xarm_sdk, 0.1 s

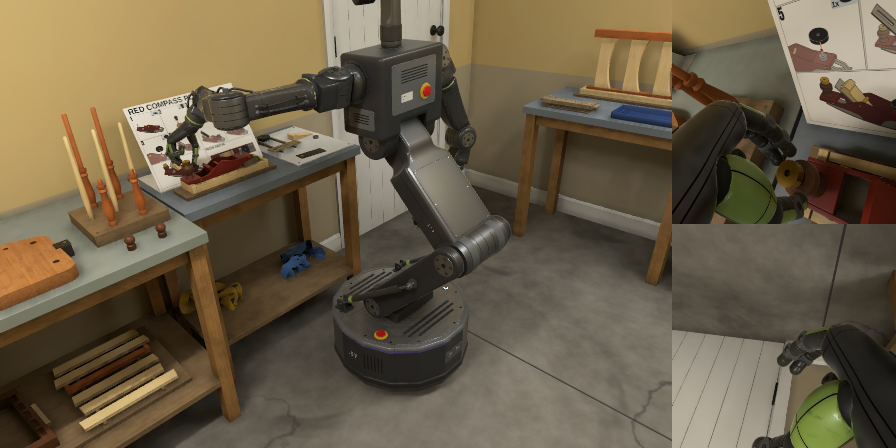R 181 -361 435, 81 -59 4, 15 13 -98, 70, tips 15 5 124, 24 89 125, 6 90 126, -10 40 66, -22 39 60. L 448 515 877, 0 1 -100, -70 -71 0, 33, tips 15 -23 124, 24 -71 126, 6 -71 125, -10 -40 66, -22 -40 59. Base. Camera -1033 1173 1443, 67 -57 -48, -68 -73 -7
right.set_servo_cartesian([180.9, -361.3, 434.6, -87.5, 11.3, -125.7])
right.set_gripper_position(618)
right.move_thumb(14.8, 4.6, 124.3)
right.move_index(23.9, 89.2, 125.5)
right.move_middle(6.1, 89.5, 125.6)
right.move_ring(-9.9, 40.2, 66.0)
right.move_little(-21.6, 38.8, 59.9)
left.set_servo_cartesian([448.4, 514.6, 877.5, -180.0, 0.4, -44.5])
left.set_gripper_position(291)
left.move_thumb(14.9, -23.0, 124.4)
left.move_index(23.7, -70.9, 125.5)
left.move_middle(6.3, -70.9, 125.1)
left.move_ring(-9.7, -40.0, 65.8)
left.move_little(-21.8, -39.5, 59.1)
base.move(0.0, 0.0, 0.0)

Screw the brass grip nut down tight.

right.set_servo_cartesian([181.0, -361.3, 434.7, -87.5, 11.4, -125.7])
right.set_gripper_position(616)
right.move_thumb(14.9, 4.2, 124.6)
right.move_index(23.8, 89.2, 125.8)
right.move_middle(6.1, 89.8, 125.5)
right.move_ring(-10.0, 40.3, 65.8)
right.move_little(-21.4, 38.8, 59.9)
left.set_servo_cartesian([448.3, 515.1, 877.1, -180.1, 0.7, -42.9])
left.set_gripper_position(292)
left.move_thumb(15.0, -22.9, 124.4)
left.move_index(23.6, -70.5, 125.5)
left.move_middle(6.5, -70.7, 125.2)
left.move_ring(-9.8, -40.0, 66.0)
left.move_little(-20.6, -39.2, 59.2)
